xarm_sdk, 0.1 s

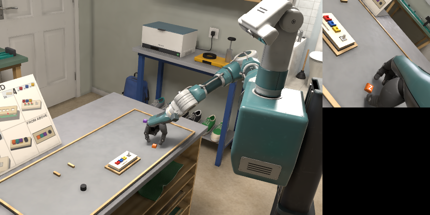R 431 -254 38, 1 0 -100, 100 7 1, 21, tips 15 22 125, 15 72 126, 7 44 74, -10 40 66, -21 39 59. Base. Camera 90 878 762, 25 -87 -43, -95 -31 8
arm.set_servo_cartesian([430.7, -254.0, 37.9, 179.6, -0.2, 94.0])
arm.set_gripper_position(182)
arm.move_thumb(14.9, 22.2, 124.5)
arm.move_index(15.2, 71.5, 125.5)
arm.move_middle(6.6, 44.0, 73.6)
arm.move_ring(-9.9, 40.0, 65.7)
arm.move_little(-21.1, 39.4, 59.2)
base.move(0.0, 0.0, 0.0)

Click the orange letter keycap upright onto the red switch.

arm.set_servo_cartesian([431.2, -253.7, 28.2, 179.4, -0.3, 94.0])
arm.set_gripper_position(131)
arm.move_thumb(14.9, 26.2, 124.5)
arm.move_index(15.2, 66.6, 125.5)
arm.move_middle(6.5, 44.0, 73.2)
arm.move_ring(-10.0, 40.0, 65.2)
arm.move_little(-21.3, 39.5, 58.6)
base.move(0.0, -0.1, 0.0)
